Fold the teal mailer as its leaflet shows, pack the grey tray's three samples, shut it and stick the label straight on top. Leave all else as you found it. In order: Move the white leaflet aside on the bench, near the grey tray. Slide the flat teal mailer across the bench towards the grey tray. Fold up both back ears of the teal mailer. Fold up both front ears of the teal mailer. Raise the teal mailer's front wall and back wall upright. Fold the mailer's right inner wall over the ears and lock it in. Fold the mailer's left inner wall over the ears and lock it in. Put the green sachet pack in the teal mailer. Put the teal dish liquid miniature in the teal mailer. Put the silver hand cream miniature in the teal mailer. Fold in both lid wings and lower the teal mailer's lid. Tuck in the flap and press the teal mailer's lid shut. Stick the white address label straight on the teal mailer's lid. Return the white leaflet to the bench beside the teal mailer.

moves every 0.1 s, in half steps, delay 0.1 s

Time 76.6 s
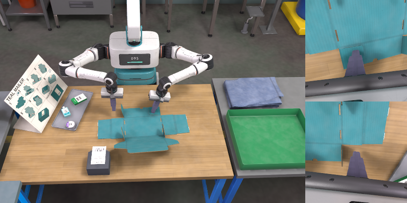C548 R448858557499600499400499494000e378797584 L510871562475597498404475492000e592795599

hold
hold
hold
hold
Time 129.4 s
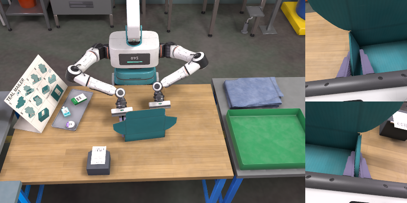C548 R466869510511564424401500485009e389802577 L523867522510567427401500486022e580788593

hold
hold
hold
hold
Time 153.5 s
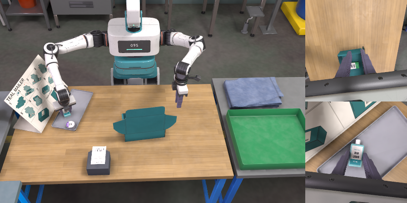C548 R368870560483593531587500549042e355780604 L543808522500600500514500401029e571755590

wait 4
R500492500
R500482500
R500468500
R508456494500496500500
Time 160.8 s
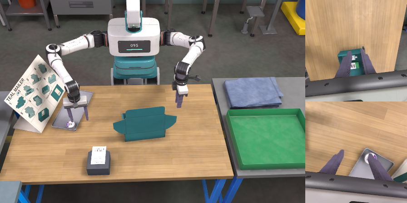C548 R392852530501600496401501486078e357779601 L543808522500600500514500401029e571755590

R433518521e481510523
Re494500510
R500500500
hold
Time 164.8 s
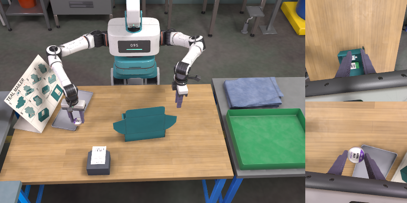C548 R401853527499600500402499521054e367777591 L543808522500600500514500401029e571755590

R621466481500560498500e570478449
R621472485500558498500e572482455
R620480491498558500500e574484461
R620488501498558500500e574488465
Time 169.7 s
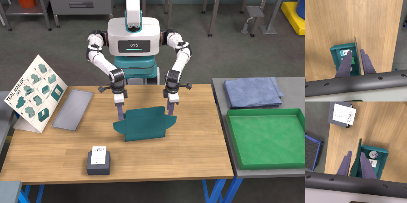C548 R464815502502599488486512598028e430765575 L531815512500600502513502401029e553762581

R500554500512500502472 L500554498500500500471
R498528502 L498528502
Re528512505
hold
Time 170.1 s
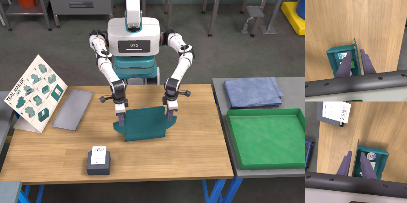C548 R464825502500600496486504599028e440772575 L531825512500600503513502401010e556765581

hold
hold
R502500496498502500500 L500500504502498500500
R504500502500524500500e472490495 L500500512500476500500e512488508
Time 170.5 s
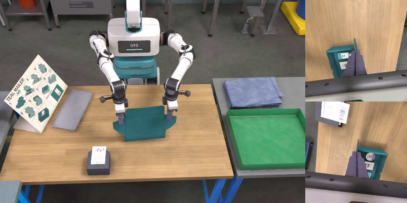C548 R463825503500600497486503599002e440772575 L531825512500600501513501401002e557765581

R504500510500550498500 L497500522496446500500e533476517
R503500514498566498500 L493500526496430500500e533478519
R503502518496572498500 L489500522496426502500e523480517
R505502520496576496500 L487500517496424502500
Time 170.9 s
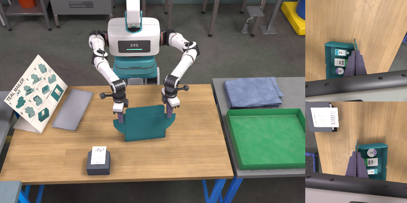C548 R464825506500600497525503597002e427767574 L530825516501600497551497414002e564760585

R507502520496578496500 L485500517496424504500
R509502518498576496500 L485500515498424504500
R511502516498576496500 L484500511498424506500
R511504518494576494500 L482502511494424506500
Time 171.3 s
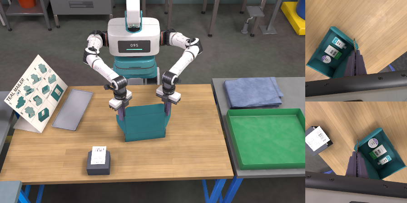C548 R465825510500600494574504568002e420764574 L527825519501600494590496456002e566756588

R513504521490574492500 L481502513490426506500
R513508523486570489500 L481506517484430507500
R511510526481566487500 L483508521478434507500e517462531
R505516530473548487500 L487514527470452505500
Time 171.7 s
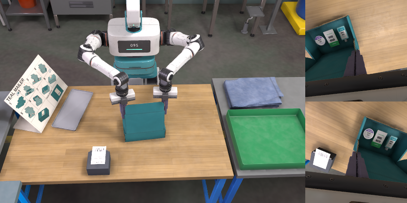C548 R468826514502599484598501519002e409759577 L524826523502599483600499509002e570750593

R501520534464526489500 L491518532464474501500
R494526538460512492500 L494524538460488496500e531482533
R492534542454504494500e459464530 L496532542454496494500e523492521
R490542542450498496500e479470523 L496538542452500490500e500490506
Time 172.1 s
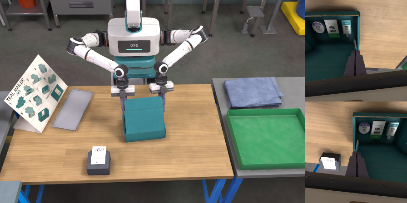C548 R468830522506589455600495502002e396751583 L522831530507589454596506526002e576744600

R488544538450496498500e506484508 L498542538452502488500
R489548534452498498500 L499544532454502488500
R491552526448498500500 L503548524451502486500
R491558520444498502500 L503554520447504482500
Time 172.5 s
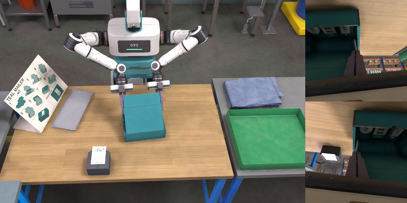C548 R466839530511564424599494509002e399754581 L521840538511564424598506520002e567750592

R493550516452498500514e566588451 L499548516455504486514
R498526510476500499500 L498524510476500495500
hold
L500498500502500500500
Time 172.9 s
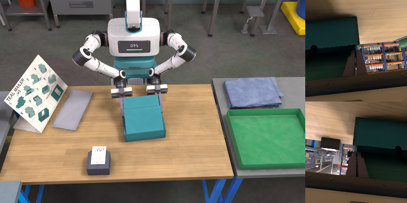C548 R466847533513540409599496513002e408766574 L520848541513540409599504516016e555763581

hold
hold
R496494506510500504500 L502496508512500498500
R489480524536498511500 L501482526538500500500e580454543
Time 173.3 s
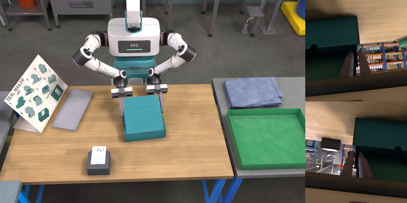C548 R466847533512542410599497512016e407764575 L521848541513542410599503516016e557761582

R484468539557496514500e422414553 L502468542560502502500e625442575
R482464543566498513500e410438556 L508464546566504507500
R471468531562500509500e414470549 L518468539562502509500
R449470512552498506500e420486547 L543470526552500510500e593492584
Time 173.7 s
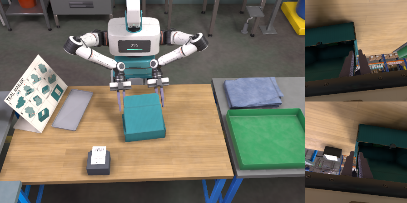C548 R462841541508575435599501513016e390751586 L522841549511575435599499515016e580749600

R446474500538498504500 L551474516538500508500e587526564
R472486501520500503500 L532488509520502503500
hold
L502502500
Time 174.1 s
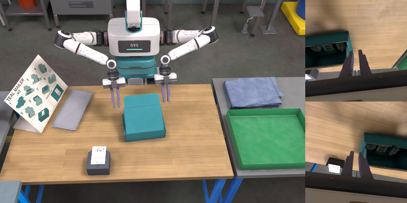C548 R454836541506588454599500514016e382750591 L530836552506588454599500514016e592752609

R498502500500500500500
hold
hold
R497472518500500500514 L527486475510500508500
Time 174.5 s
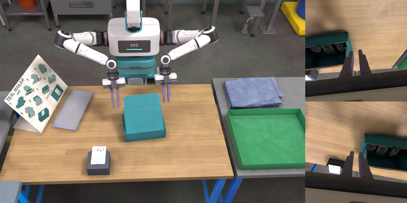C548 R453836541506588454599500514016e381750591 L530836552507588454599500514016e592752609

R495444534502500500500 L552472446517500515500
R497438534 L551472430519500519500
R499448528 L531482421521502517500
R513458521496498500500 L508494412523504515500
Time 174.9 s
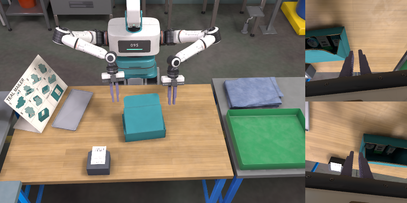C548 R453825548506589454599500514030e378745597 L539832541497594465598509515016e597757611

R531464515490500500500e522470509 L494502406523504515500
R543474514490500498500e538468502 L482508409521504513500
R553480514490500498500 L471510421521504513500
R556484512490500498500 L463510428519504513540
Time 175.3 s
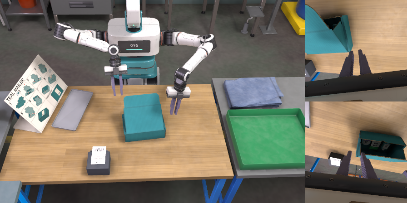C548 R460818551507585449599500515030e385739598 L536832521485598484598517514016e583762594

R562492513490500500500 L445520434514502509540
R566496513490500498500 L420534439508500502540
R567500515490500498500 L406550450504500500540
R569502515490500498500e578482493 L404564460504500500540
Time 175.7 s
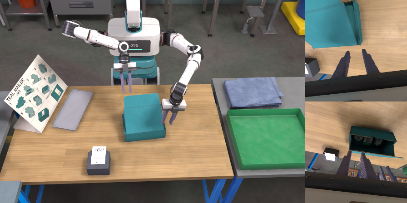C548 R474816554508581442599500514030e400734595 L522838508479598495597521514056e560772580

R572502513492498498500e580484497 L421582475502500500540
R572502513492498498500e576490497 L442596492500500498540
R550500508494500498500 L468580505498500498540
R520500503 L485550513498500500540
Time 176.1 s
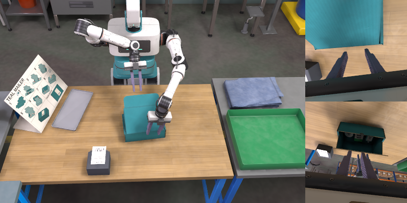C548 R489817557509577437599500514030e416732594 L506856504479598498597521514062e546783576

L498522510498498500540
L500508504498498500530
hold
hold
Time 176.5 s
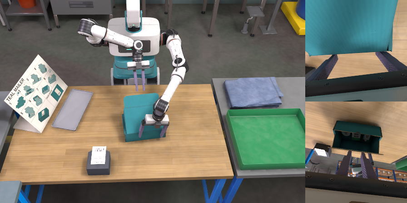C548 R490817557509577437599500514030e416732594 L505861506479598497597521514124e549783576

hold
hold
R502516490496498500500
R505530482490498500500
R502536490490498500500
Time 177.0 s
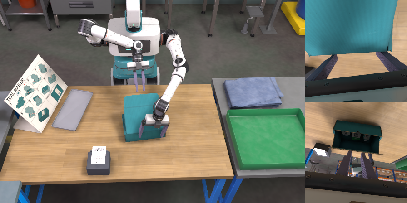C548 R490819556510575435599500515030e418733593 L505861506479598497597521515124e549783576

R502534504492500500500
R500532510494500500500 L500498500
R500536506
R500546500502500500500
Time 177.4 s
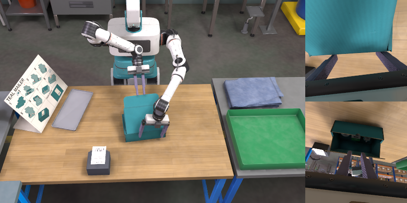C548 R490826557510572431599500516029e423735591 L505861506479598496597521514124e549783576

R500556492504500500500e521524483
R501564478506500500500e519532477
R503564466510502502500e511538470
R504552460526502505500e489538472
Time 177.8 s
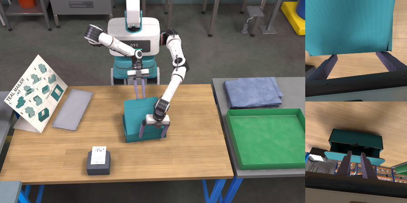C548 R491838556511575434599500516029e427741586 L506860505479598496597521515124e549783576

R503538464542502508500
R503526468556502508500 L496504508502502500500
R503522470566502509500
R503528476568500509500
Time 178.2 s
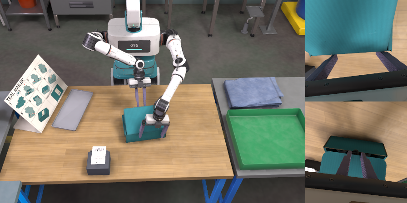C548 R491846550504593464599501515030e421752579 L506861505479598496597521515124e549783576

R503536486564500509500
R504538494542500506500
R502534498518500501500
R500522500
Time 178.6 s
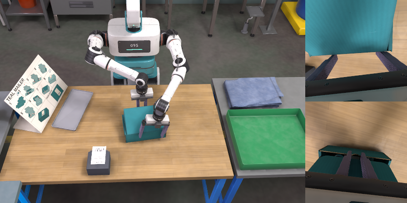C548 R492853548499600503599501516029e426767574 L506861505479598496597521515125e549783576

hold
hold
L508448494506502500500
L518396493510502500460
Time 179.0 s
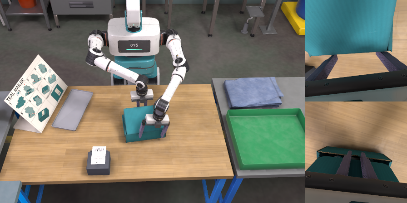C548 R492853548500600503599500516029e425767574 L506860505480598497597521515125e547782576

L517390523520504503460
L509420564530506505460
L499460576524504505460
L493496572514502503460e568468513
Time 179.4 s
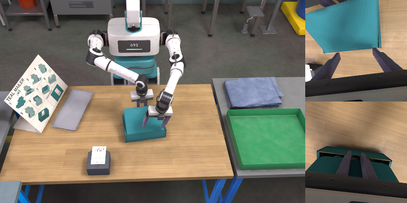C548 R492853548500600503599500516029e425767574 L508839513477597512596521516085e549775577

L492518556508502500460
L495530536504502500460
L497532522502500500460
L495530516502500502460
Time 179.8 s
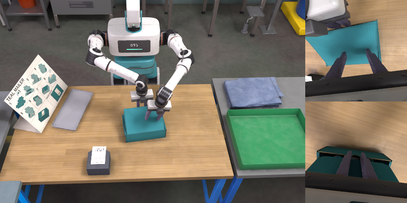C548 R492853548500600503599500516029e425767574 L508842524477596516597520516045e558772579

R500514498492500498500 L489536516504500502460
R498514498484498497500 L492532512502500502464
R498510500482498497500 L494524506
R498504502484500497500 L494520504
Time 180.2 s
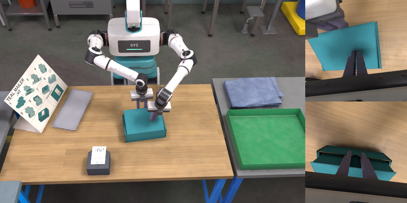C548 R492853548501600495599500517030e423763575 L507847526477596516597521515000e560774580

R495494514486500497500 L496520502
R491478524488500498500 L496522502
R475460535492500500500 L496524502
R456450538 L496524500
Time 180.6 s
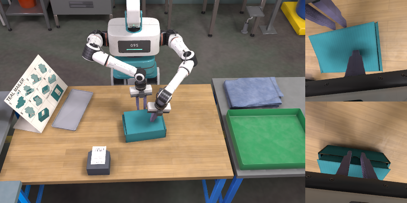C548 R490850552502599485599500517030e419756577 L507850527477596517597521515000e561775579

R443452524498500494500 L496524500
R434460509499500486500 L496526500
R422468499499500484500 L496522500
R412472492497500484500 L496514500
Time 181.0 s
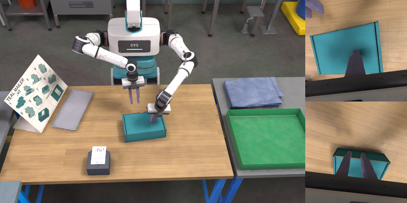C548 R477840556509598482598494517030e397751583 L507853527477596517597521516000e561776579

R402478488497502486500e374510553 L496498500
R396486486497502486500e379522561 L496474500
R432492491 L496440500
R476498499500500498500 L500420500
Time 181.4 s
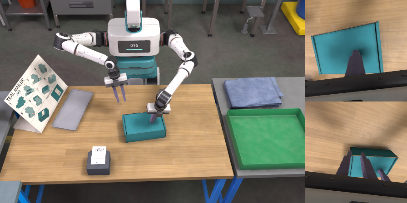C548 R456836554521596479597483516030e373755595 L506849527477596517597521516000e561773580

L502446498
L500482498
hold
hold
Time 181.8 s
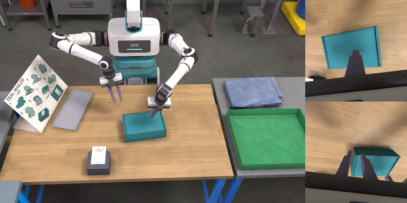C548 R455836554521596479597483517030e373755595 L506839527476596517597521516000e560770580

R503518464499510476496
R505532426496522450500
R496526412496526440500
R490508407497526438500
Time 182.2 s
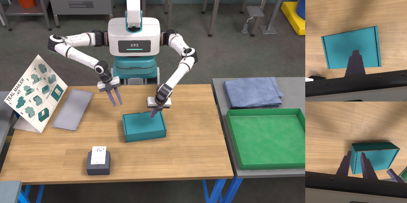C548 R456840544540588475592460507028e363767598 L506839527476596517597521516000e560770580

R480500403494526440500
R468500399494526440500
R456500398494526442500
R446500400494526446500
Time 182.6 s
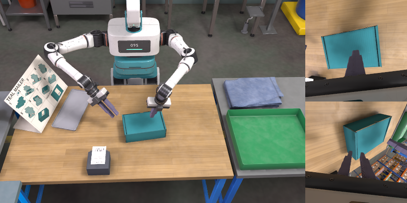C548 R451840523569562463564424493026e355786603 L506839527476596517596521516000e560770580

R440508407494524450500
R435522415496522454500
R433530421496520456500
R431536427496518460500
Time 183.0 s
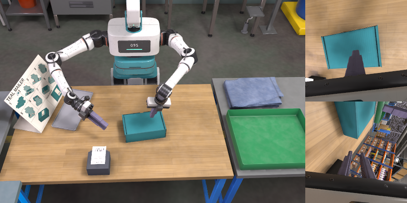C548 R437843503579533449531406487026e356807605 L506839527476596517597521516000e560770580

R429544433495516464500
R429544437497516464500
R452532460499512476500
R483514485498506492500
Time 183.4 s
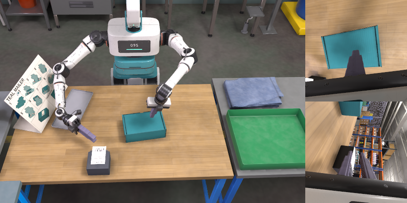C548 R422852489579510439502401487026e367822601 L506839527476596517597521516000e560770580

R498500496
hold
R502500498
R519502485
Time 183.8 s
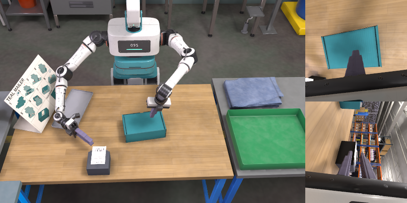C548 R421853488578508438500401488026e367822601 L506839527476596517597521516000e560770580

R539504468
R543506466
R533504473
R519502485
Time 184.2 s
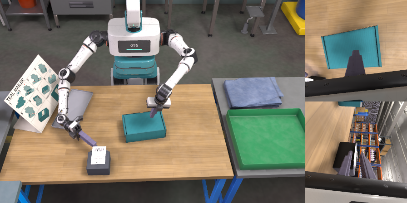C548 R429854482578508438500401488026e375823594 L506839527476596517597521516000e560770580

R508500492
R502502496
hold
hold
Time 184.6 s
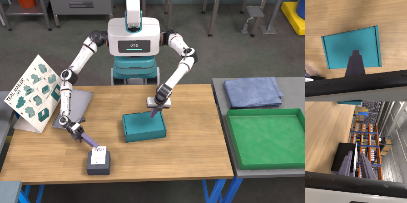C548 R431854480578508438501401488026e376824593 L506839527476596517597521515000e560770580

R500500500500500500474
hold
hold
hold
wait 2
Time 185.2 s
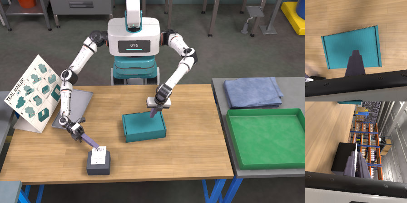C548 R431854480578508438501401488000e376824593 L506839527476596517597521516000e560770580

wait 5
R502504502
hold
hold
R502494502 L507492482485498485500
